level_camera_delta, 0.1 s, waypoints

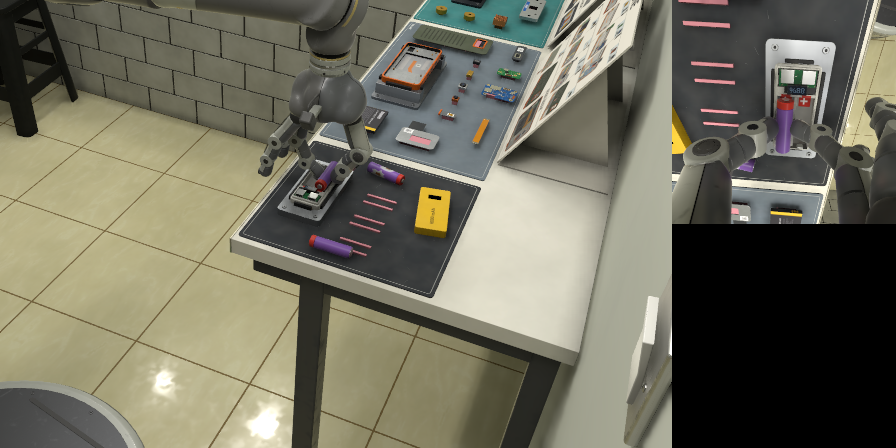R 34 706 996, 4 100 -3, -93 5 37, 11, tips 0 -18 175, 30 95 177, 0 16 177, -30 94 177. Camera 751, 4 63 77, 100 -7 0

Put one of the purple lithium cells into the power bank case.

R500500500500500499490t500499500i500500500m500499500r500500500
